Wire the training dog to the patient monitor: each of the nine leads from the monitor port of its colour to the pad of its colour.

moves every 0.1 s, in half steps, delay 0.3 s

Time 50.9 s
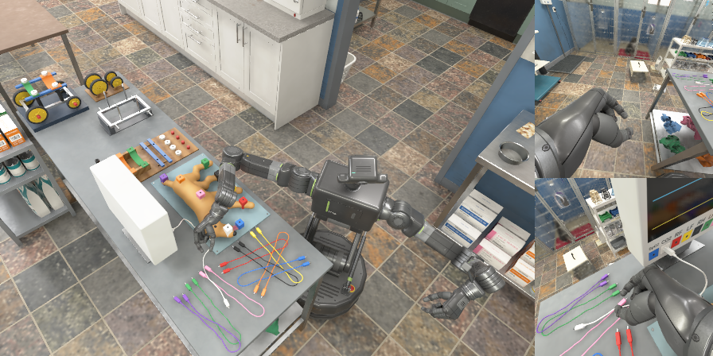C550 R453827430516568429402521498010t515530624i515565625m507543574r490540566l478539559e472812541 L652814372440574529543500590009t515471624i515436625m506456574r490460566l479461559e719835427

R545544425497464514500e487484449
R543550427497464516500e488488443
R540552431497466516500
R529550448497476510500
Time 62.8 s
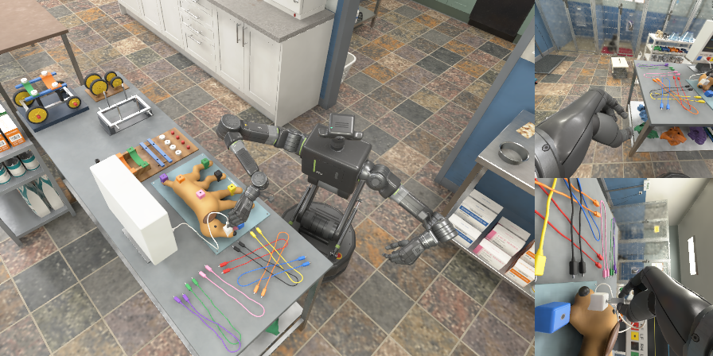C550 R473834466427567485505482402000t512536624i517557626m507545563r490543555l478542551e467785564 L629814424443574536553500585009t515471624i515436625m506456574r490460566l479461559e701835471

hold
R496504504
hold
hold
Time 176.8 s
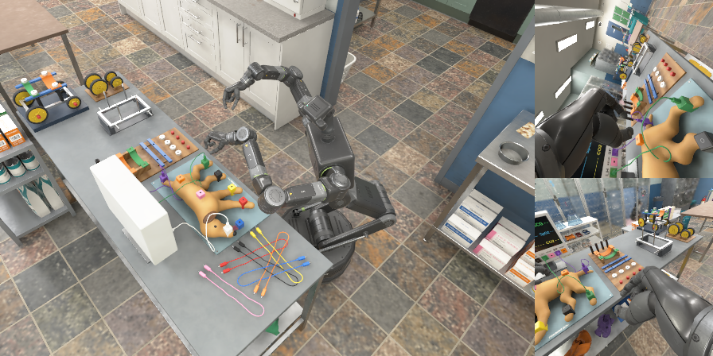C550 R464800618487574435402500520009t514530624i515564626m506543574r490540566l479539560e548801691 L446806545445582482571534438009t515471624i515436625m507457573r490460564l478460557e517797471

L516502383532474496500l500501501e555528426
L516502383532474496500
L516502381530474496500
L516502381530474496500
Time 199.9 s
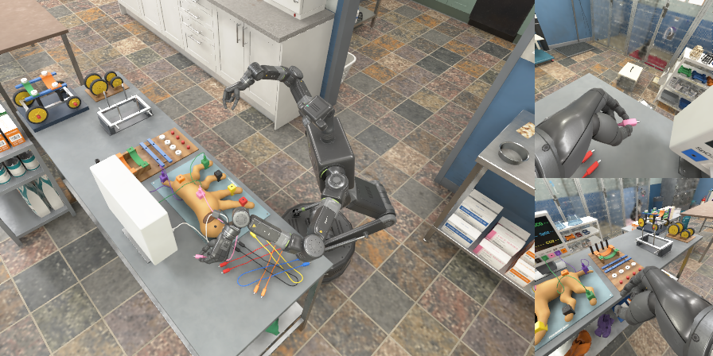C550 R464800618487574435402500520009t514530624i515564626m506543574r490540566l479539560e548802691 L450821421429570504497492600001t515466624i517443625m507456566r490460558l479460553e554820430

hold
hold
Lt502490497r500498499
B501498501
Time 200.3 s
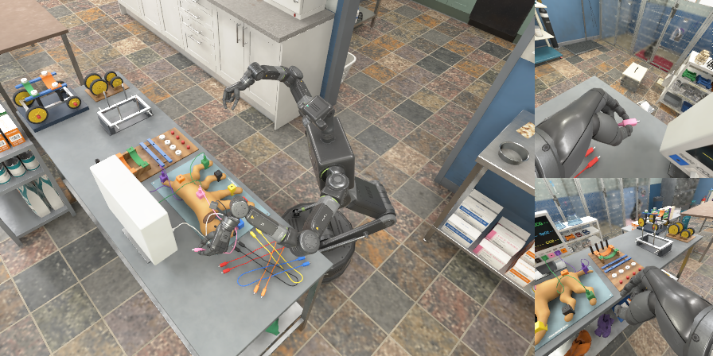C550 R464800618487574435402500520009t514530624i515564626m506543574r490540566l479539560e548802691 L450813422429570502492489599001t516466624i517443625m507456564r490459557l479459551e549816432

B504493503
B508484506
B512476510
B516468513
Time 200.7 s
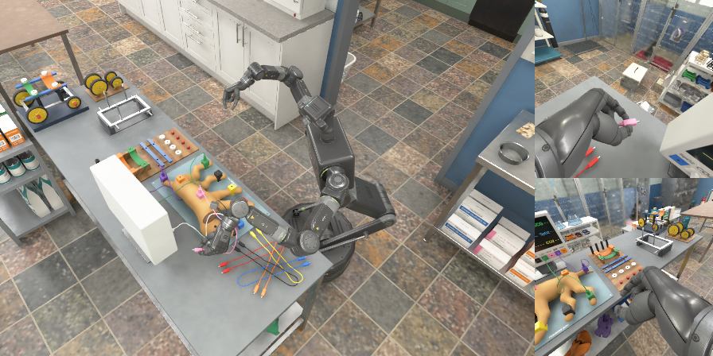C550 R464799618487575435402500520009t514530624i515564626m506543574r490540566l479539560e548802691 L450813422429570502492489599002t516466624i517443625m507455563r490457556l478459551e549816433

B520461516
B523454518
B526449521
B528445523
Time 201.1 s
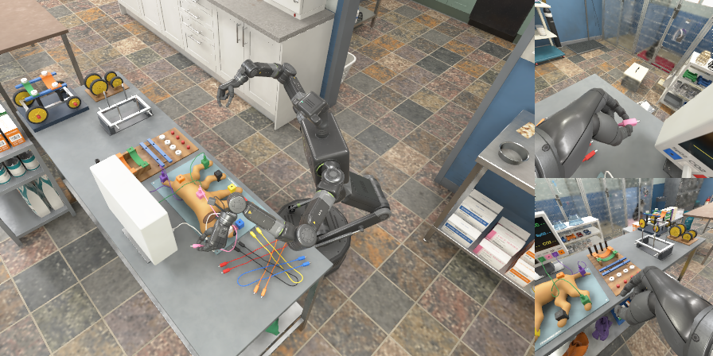C550 R457800623488575434402500517009t514530624i515564626m506543574r490540566l479539560e539802698 L448813426429570500489489599002t516466624i517443625m507455563r490457556l478459550e546816440

B530442524
B532439525
B533437526
B532437526
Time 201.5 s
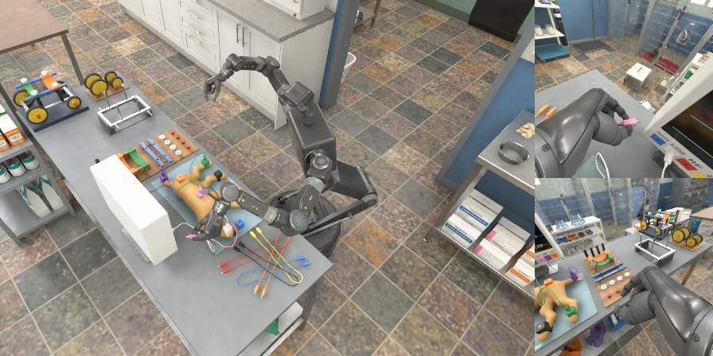C550 R437800635493574434401500510009t514530624i515564626m506543574r490540566l479539560e516802713 L441813438429570495483489598002t516466624i517443625m507455563r490457556l478459550e540816456

B532437526
B531440525
B530443524
B527447522
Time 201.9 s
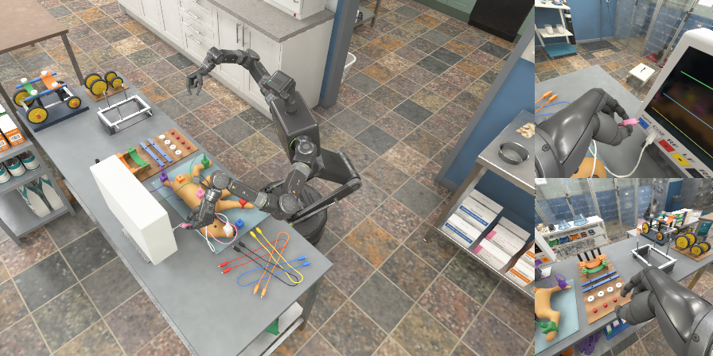C550 R413800647498574433400500503009t514530624i515564626m506543574r490540566l479539560e487802731 L433813451430570489475490596002t516466624i517443625m507455563r490457556l478459550e530816476

B524453519
Lt503490497i501509497 B521458517
B518464514
B514472511
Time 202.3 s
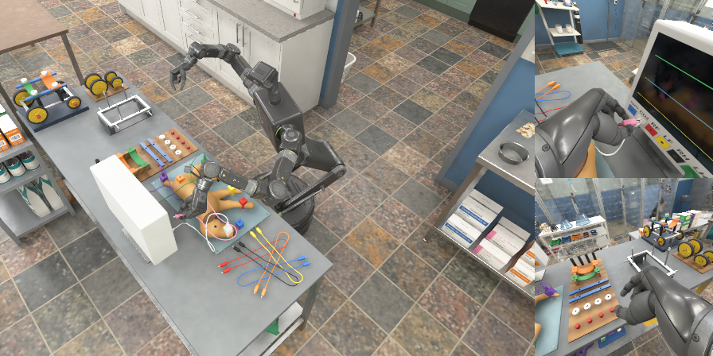C550 R391800656503574433400500496009t514530624i515564626m506543574r490540566l479539560e459802745 L425813461431570485468490594002t516466624i517443625m507455563r490457556l478459550e520816494

B510480508
B506488506
hold
hold
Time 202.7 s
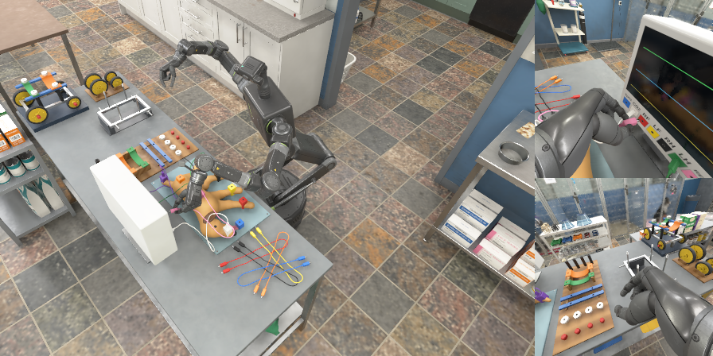C550 R379800660505574433400500492009t514530624i515564626m506543574r490540566l479539560e441802753 L420813468431570482465490593002t517466624i516442625m507455563r490457556l478459550e513816504

hold
hold
hold
hold
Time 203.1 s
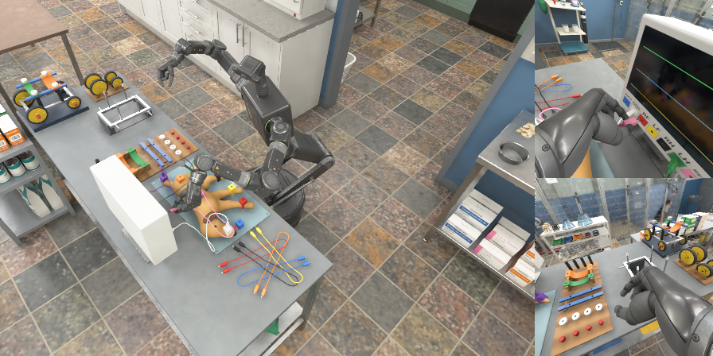C550 R378799660506574434400500491009t514530624i515564626m506543574r490540566l479539560e437802754 L420813468431570481464489593002t518466624i516442625m507455563r490457556l478459550e512816506

hold
hold
L495462516502492502500
L482432537506486502500t500490497
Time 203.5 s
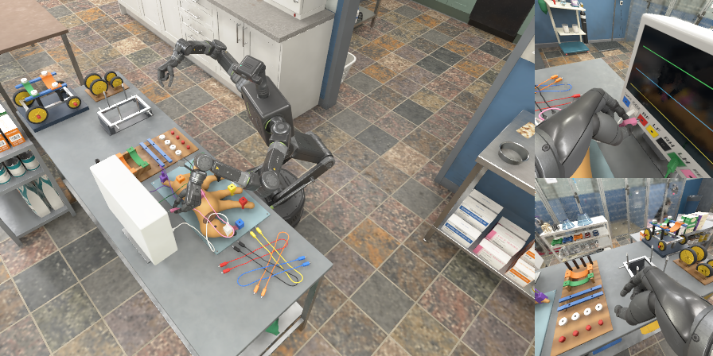C550 R377800660506574433400500491009t514530624i515564626m506543574r490540566l479539560e437802754 L419813468431570481464489593002t518466624i516442625m507455563r490457556l478459550e512816506

L466432562508482503500t500489496i501511496
L455460577508482501500t500490497i501509497
L449494583506482502500e426484533
R502498500 L447516582506482504500e430496535
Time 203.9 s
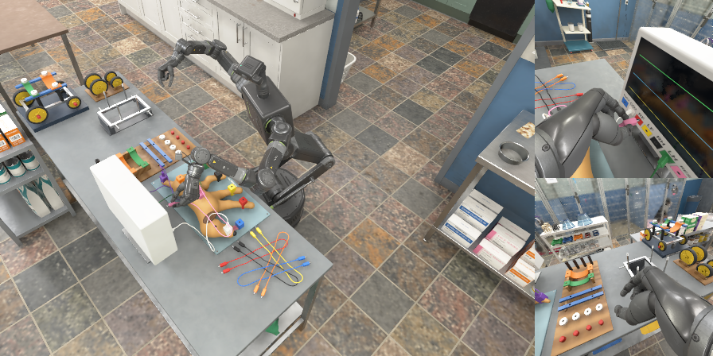C550 R378800660506574434400500491009t514530624i515564626m506543574r490540566l479539560e437802754 L417805472432570479459487590002t517466624i516442625m507455563r490457556l478459550e507813508

L447536574508482503500e434506536
L442546568508482503500e432512540
L439556554508482501500
L438564538508482501500
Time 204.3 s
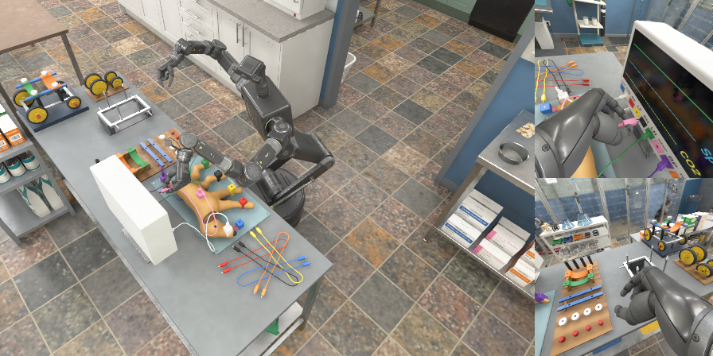C550 R377800660506574433400500491009t514530624i515564626m506543574r490540566l479539560e437802754 L407805488433570474448482583002t516465624i516442625m507455563r490457556l478459550e492810514

L445568512506484504500
L451570491506486504500
L467556478
L481538479502496502500t501488496i502512496
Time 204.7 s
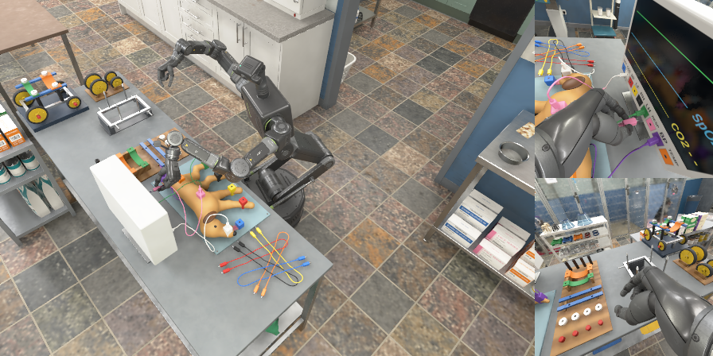C550 R377800660506574433400500491009t514530624i515564626m506543574r490540566l479539560e437802754 L394816498436571470438476575002t516465624i516442625m507455563r490457556l478459550e479813522

L493520484t501485495i502515494
L497510490t501491497i502510497
L500504496i502510497
hold
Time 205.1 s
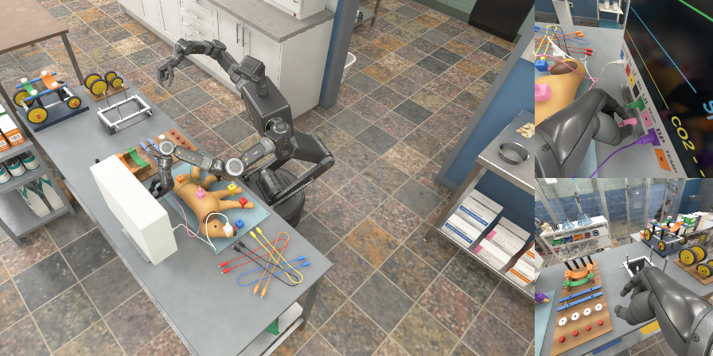C550 R377800660506574433400500491009t514530624i515564626m506543574r490540566l479539560e437802754 L387827494437571468434474571001t516465624i516442625m507455563r490457556l478459550e473817528

hold
hold
hold
L504498498
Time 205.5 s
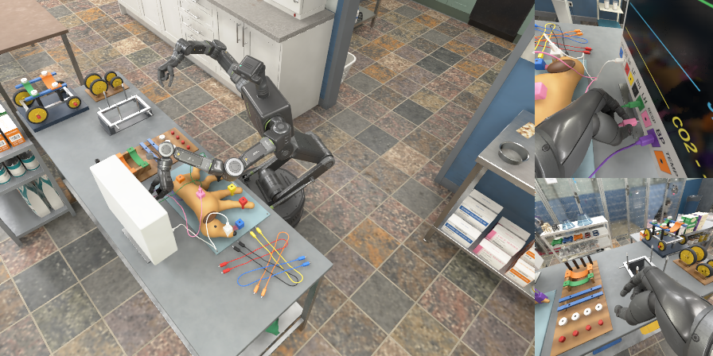C550 R377800660506574433400500491009t514530624i515564626m506543574r490540566l479539560e437802754 L387828493437571468435474571002t516465624i517442625m507455563r490457556l478459550e473817528

L506498498
L506498498
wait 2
L496500494500494498500
L489500491502490498500
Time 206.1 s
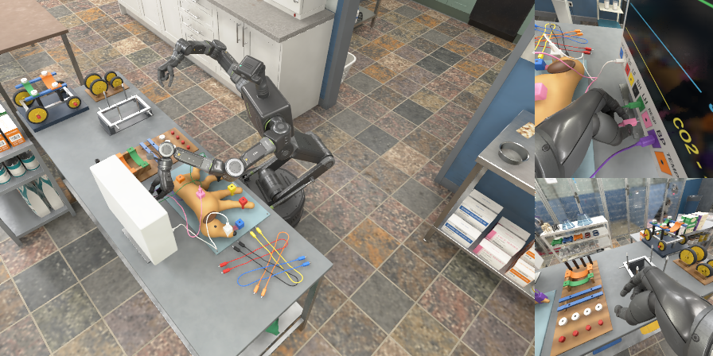C550 R377800660506574433400500491009t514530624i515564626m506543574r490540566l479539560e437802754 L387828493437571468435474571002t516465624i517442625m507455563r490457556l478459550e473818528

L487498491502492498500
L491496491500496500500
L495498490
L495498490
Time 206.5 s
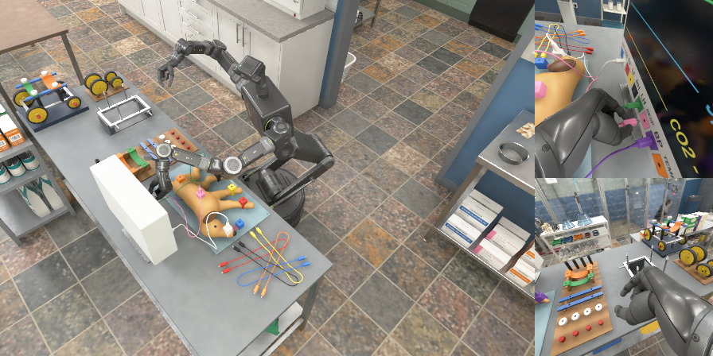C550 R377800660506574433400500491009t514530624i515564626m506543574r490540566l479539560e437802754 L386829492439572466431474568002t516465624i517442625m507455563r490457556l478459550e471816530

L493498490
L493498492
L496498496t502489497i501512496
Lt503487496i502514494
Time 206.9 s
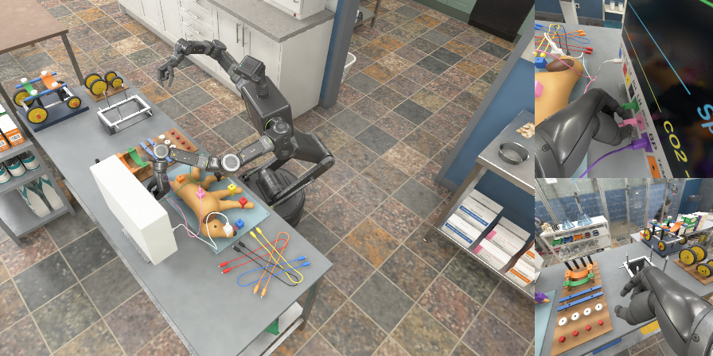C550 R377800660506574433400500491009t514530624i515564626m506543574r490540566l479539560e437802754 L384829490440572465431474567002t516465624i517442625m507455563r490457556l478459550e469815532

Lt503485495i503517493
L500500496t504483494i504519492
Lt504480492i504521491
L498500496t504476490i503525488
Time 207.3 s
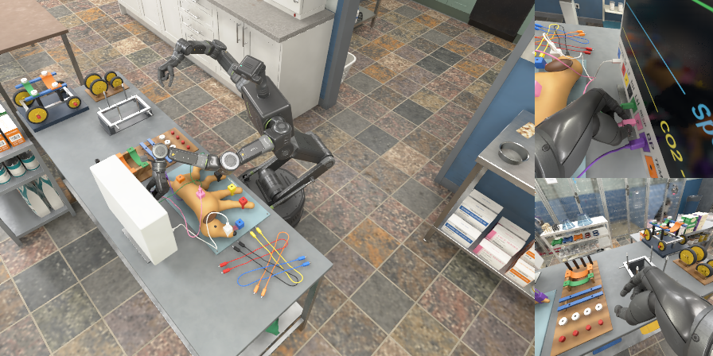C550 R377800660506574433400500491009t514530624i515564626m506543574r490540566l479539560e437802754 L383829490440572465431474567001t515465623i516442625m507455563r490457556l478459550e468814534

L494500494t503476490i503526487
L492500495
L488500493
L486502493
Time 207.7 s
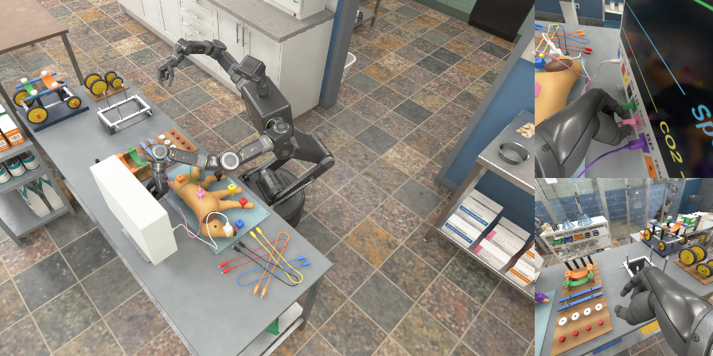C550 R377800660506574433400500491009t514530624i515564626m506543574r490540566l479539560e437802754 L383829490440572465431474567000t514464623i516442625m507455563r490457556l478459550e468814534

L486502493
L486504495
L484504495
hold
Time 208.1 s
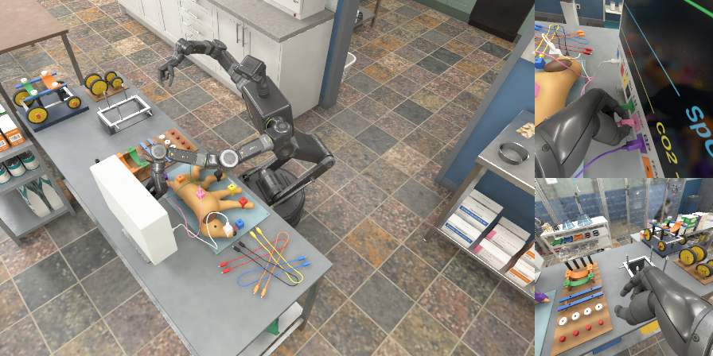C550 R378800660506574433400500491009t514530624i515564626m506543574r490540566l479539560e437802754 L382828489440572465430474567000t511463623i516442625m507455563r490457556l478459550e466812536

L486506493
L488508493
L492506495
L496498498
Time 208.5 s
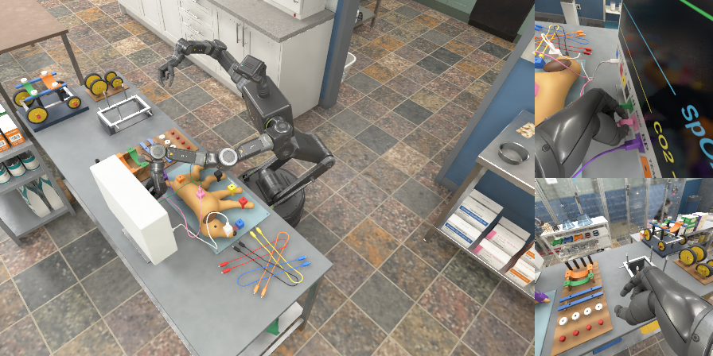C550 R378800660506574433400500491009t514530624i515564626m506543574r490540566l479539560e437802754 L381828489440572465430475567000t509462622i516442625m507455563r490457556l478459550e465811537

L496496498
L494498500
hold
L496502502
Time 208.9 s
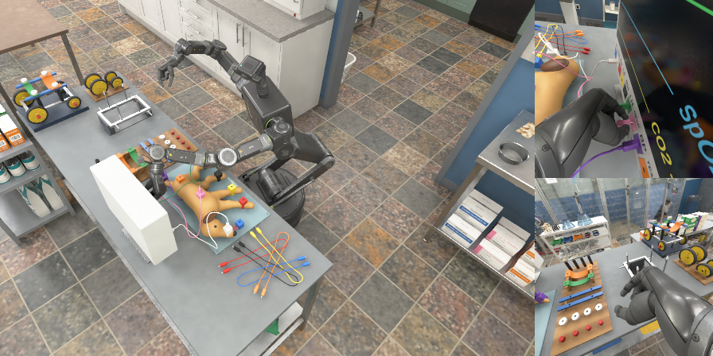C550 R377800660506574433400500491009t514530624i515564626m506543574r490540566l479539560e437802754 L381829488440572465430475567000t510463622i516442625m507455563r490457556l478459550e465811537

hold
Lt506477490
L496502500
hold
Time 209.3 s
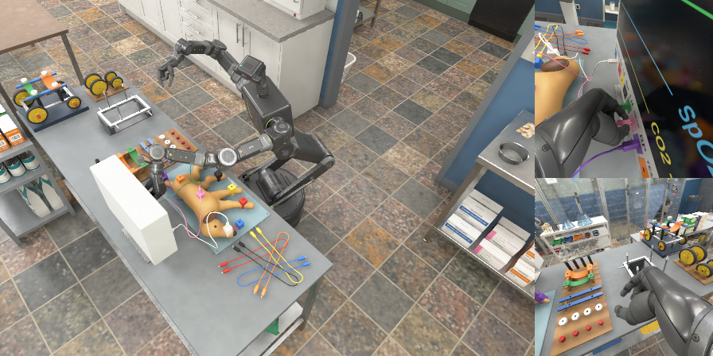C550 R377800660506574433400500491009t514530624i515564626m506543574r490540566l479539560e437802754 L381829488440572465430475567000t511463623i516442625m507455563r490457556l478459550e465811537

hold
L498500502
L498500504
L496500500
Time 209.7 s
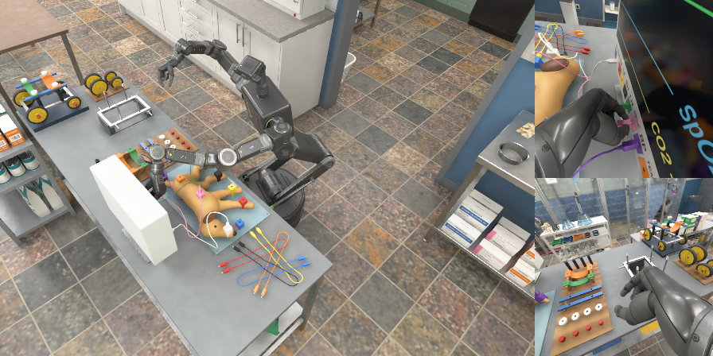C550 R377800660506574433400500491009t514530624i515564626m506543574r490540566l479539560e437802754 L381829488440572465430475567000t510463622i516442625m507455563r490457556l478459550e465811537

L492498497
L490496495
L488496495
L488498493
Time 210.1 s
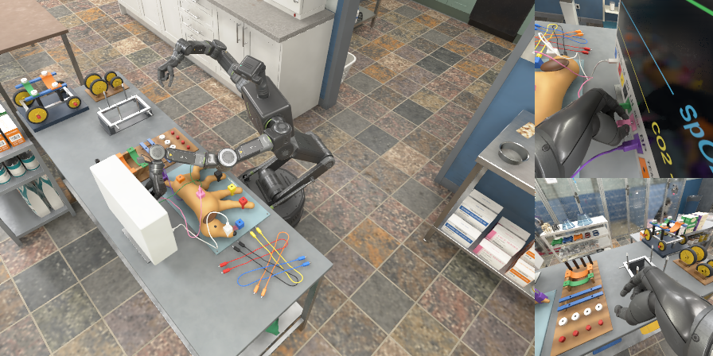C550 R377800660506574433400500491009t514530624i515564626m506543574r490540566l479539560e437802754 L381829488440572465430475567000t510463622i516442625m507455563r490457556l478459550e465811537

L489498491
L489502491
L490506493
L488508495
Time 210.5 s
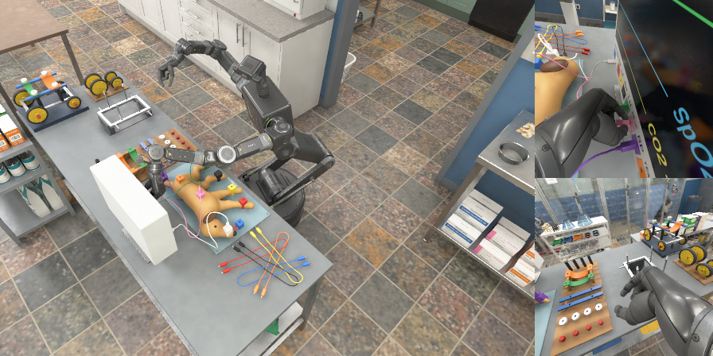C550 R378800660506574433400500491009t514530624i515564626m506543574r490540566l479539560e437802754 L380828487440572465430475567000t507462622i516442625m507455563r490457556l478459550e464809539

L488510495
hold
L488508495
L488506495
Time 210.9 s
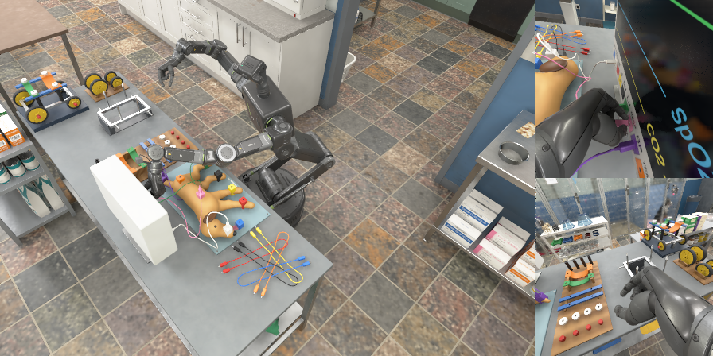C550 R378799661506574433400500491009t514530624i515564626m506543574r490540566l479539560e437802754 L380828487440572465430474567000t506461621i516442625m507455563r490457556l478459550e463809541

hold
L490504493
hold
hold
L500502500t511481493i504525489
